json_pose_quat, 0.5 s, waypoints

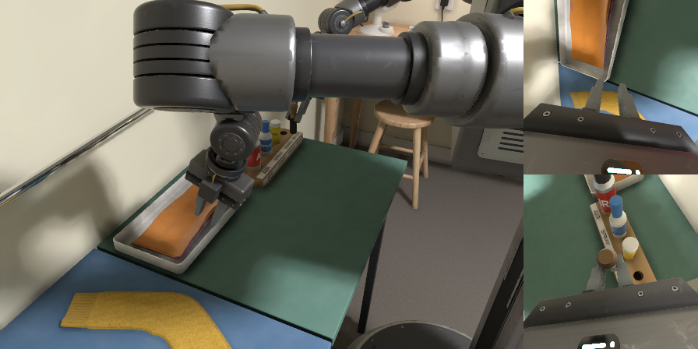R 510 -300 111, 18 64 -75, 96 -28 -1, 19. L 530 201 144, 35 -4 -94, -93 10 -35, 26. Base. Camera 198 786 685, 29 -77 -56, -94 -34 -1
{"right": {"position": [0.510, -0.300, 0.111], "rotation": [0.214, -0.748, -0.561, -0.281], "gripper": 0.019}, "left": {"position": [0.530, 0.201, 0.144], "rotation": [0.120, -0.657, 0.732, -0.133], "gripper": 0.026}, "base": [0.000, 0.000, 0.000]}

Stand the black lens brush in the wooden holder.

{"right": {"position": [0.551, -0.338, 0.095], "rotation": [0.212, -0.749, -0.561, -0.280], "gripper": 0.010}, "left": {"position": [0.530, 0.201, 0.143]}}
